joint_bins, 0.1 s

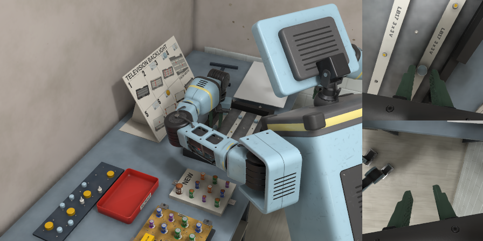R joints 113 55 -59 122 -85 112 8, 439 -261 143, 1 0 -100, 85 -52 1, 36. L joints 115 23 -78 83 81 -97 19, 585 112 38, 0 -1 -100, 62 78 -1, 26. Torso joints 285. Base. Camera -576 804 1025, 74 -34 -59, -42 -91 1

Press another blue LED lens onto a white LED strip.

128 128 128 128 128 128 128 83 131 136 131 135 132 124 127 59 128 128 128 128
